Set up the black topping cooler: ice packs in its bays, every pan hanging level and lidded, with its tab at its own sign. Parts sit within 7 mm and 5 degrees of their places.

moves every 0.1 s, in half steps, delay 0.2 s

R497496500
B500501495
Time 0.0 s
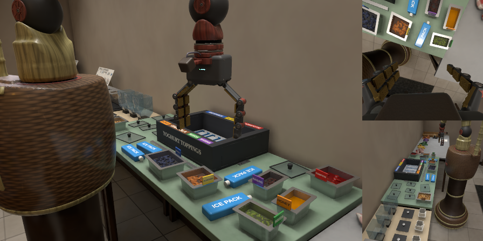C517 R515555403500600500582500442132e458402430

B502503482
B504506465
B505509450
B506511440
B506512435
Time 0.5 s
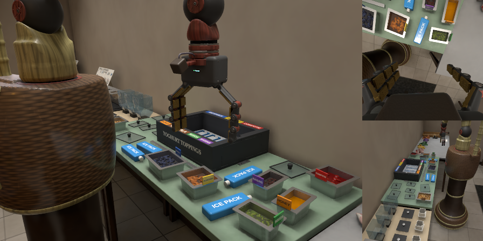C517 R511555396500600500577500436132e456402428

B506511435
B506510441
B505508452
B503506467
B502503484
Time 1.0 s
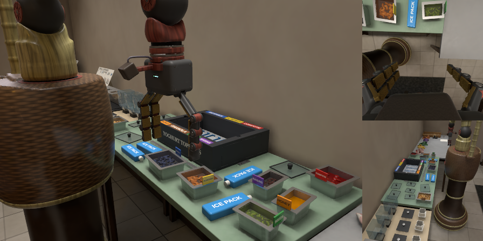C517 R492555378500600500560500420132e447402421

hold
hold
B500500500
R496502501
R496514501e503520497
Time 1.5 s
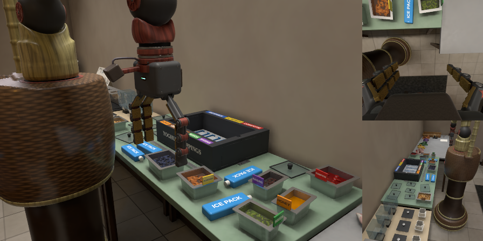C517 R489555374500600500557500418132e444402419

R496530501e503536497
R497544503e503548495
R498548501e505550493
R497542500e503548495
R497536500e500542497
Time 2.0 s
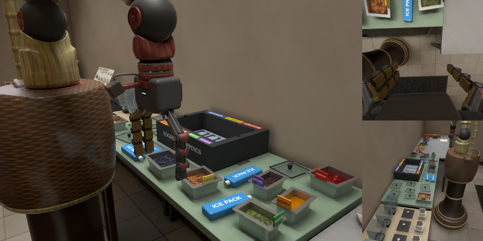C517 R489563375500600500557500418132e444409419

R497534500e500542497
R496538501e503544497
R497538500e502544496
R498536501e503542497
R498534501e503540497
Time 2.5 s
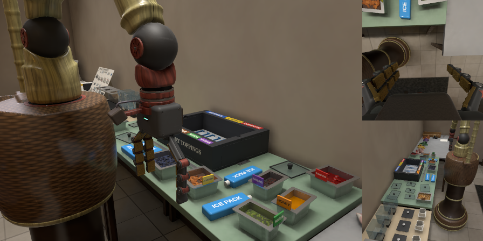C517 R489574374500600500557500418132e445420419

R496532501e500538497
R496526501e497536500
R496514501e497524503
hold
hold
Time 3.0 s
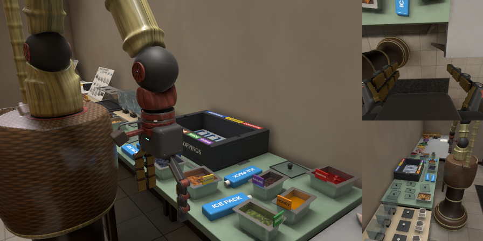C517 R489584375500600500557500418132e444430419

hold
hold
R500498503500500500460
R506492510500500500460
R517490523500502500460
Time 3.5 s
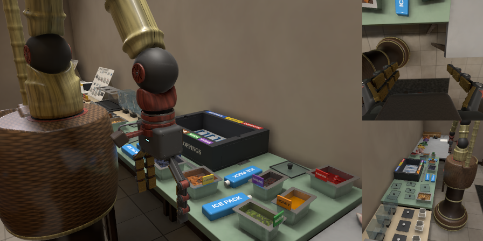C517 R489584375500600500557500418132e444431419

R532492544500504500500
R548496562502506499500
R561496577502506499460
R568496586500506500460
R571500589500506500460
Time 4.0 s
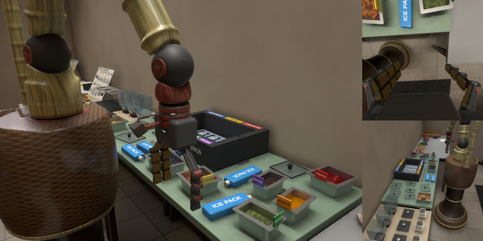C517 R498583385500600500554500416122e447431424

R570506588502506499460
R568520586503508497461
R569532583503508497500
R560546573502506499500
R548552559500504497500
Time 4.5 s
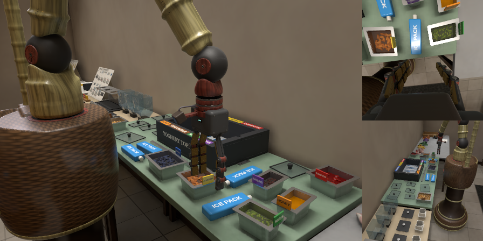C517 R517587409499600500548500412076e458433435

R529556541
R517554523
R503552510502502499500
R500546503
R497532500
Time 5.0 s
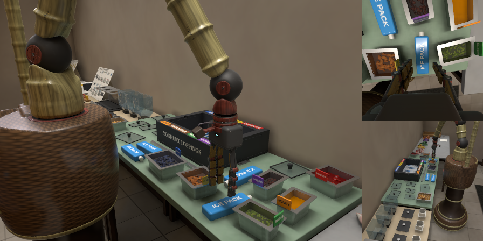C517 R528601421499600500546500411061e471444440

R499518498
R497506500
hold
hold
hold
